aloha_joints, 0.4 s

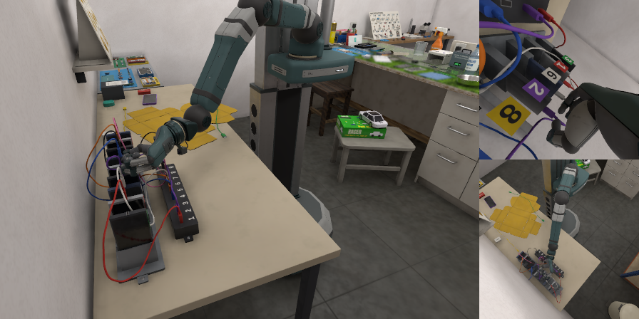R joints 62 70 71 -44 -87, 418 -729 187, -15 -98 -13, 99 -15 -4, 7, tips 18 31 106, 18 63 107, 6 43 74. Torso joints 685. Base. Camera 1079 -693 556, -79 33 -51, 38 92 0
[1.074, 1.222, 1.247, -0.767, -1.522, 0.07, 0.018, 0.031, 0.106, 0.018, 0.063, 0.107, 0.006, 0.043, 0.074, 0.685, 0.000, 0.000, 0.000]

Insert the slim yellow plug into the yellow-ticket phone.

[1.060, 1.055, 1.553, -0.875, -1.455, 0.07, 0.018, 0.031, 0.106, 0.018, 0.063, 0.107, 0.006, 0.043, 0.074, 0.685, 0.000, 0.000, 0.000]
